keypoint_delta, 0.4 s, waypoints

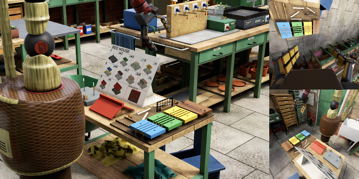R 121 490 1863, 50 85 16, 60 -47 64, 120. Base. Camera 952, 0 37 93, 100 1 0

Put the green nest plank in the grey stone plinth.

R499606500 B500500500
